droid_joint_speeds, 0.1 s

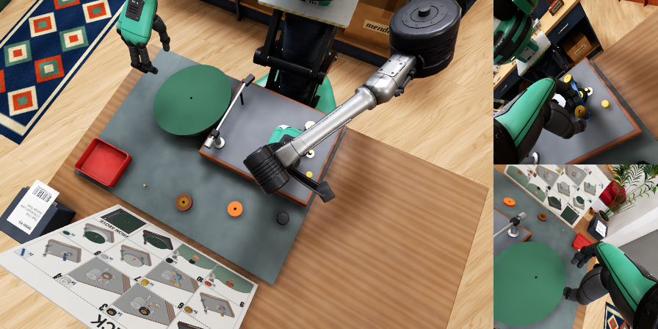R joints 103 75 -76 133 -108 86 -119, 441 -230 1050, -1 0 -100, 100 -8 -1, 48, tips 15 15 125, 24 79 126, 7 79 125, -10 40 66, -21 39 59. L joints 109 15 -115 52 -50 112 29, 523 140 947, 1 0 -100, 100 -10 1, 33, tips 15 -23 124, 24 -71 125, 7 -71 125, -10 -40 66, -21 -39 59. Torso joints 232. Base. Camera 745 163 1588, -25 -18 -95, -40 92 -6

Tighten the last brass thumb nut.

[0.00, 0.01, 0.00, 0.02, 0.01, 0.00, 0.00, 0.49, 0.000, 0.000, 0.000, 0.000, 0.000, 0.000, 0.000, 0.000, 0.000, 0.000, 0.000, 0.000, 0.000, 0.000, 0.000, 0.03, 0.61, 0.14, 0.49, 0.51, -0.81, 1.70, 0.65, 0.000, 0.000, 0.000, 0.000, 0.000, 0.000, 0.000, 0.000, 0.000, 0.000, 0.000, 0.000, 0.000, 0.000, 0.000, 0.000, 0.000, 0.000, 0.00]
